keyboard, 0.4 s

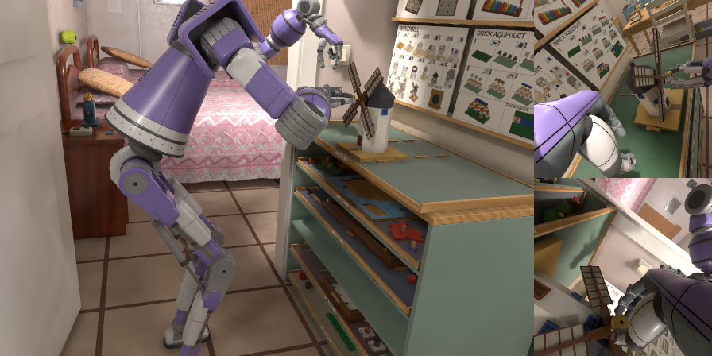R 284 235 1408, 96 1 29, -29 0 96, 18, tips 14 30 124, 24 63 125, 6 63 125, -10 43 56. L 234 151 1624, 0 100 0, -88 0 47, 16, tips 15 -25 124, 15 -69 126, 6 -43 74, -10 -40 66. Base. Camera 1235, 2 35 94, 100 -5 0

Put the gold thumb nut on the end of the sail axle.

R> d10 w3 j1 x15 L> x1
